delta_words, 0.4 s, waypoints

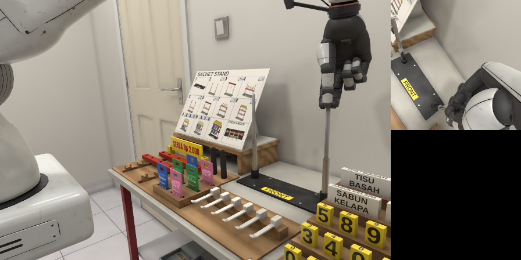R 314 106 676, -24 90 -36, 48 43 77, 0, tips 22 60 175, 32 69 176, 9 69 175, -14 60 80, -31 59 72. Base. Camera 376, -1 22 97, 100 7 0

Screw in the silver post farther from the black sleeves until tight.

R right 1 up 1 away 3 cw 42 tipright 1t503526489i498492496m499493496r500502499l501500500 B500500500
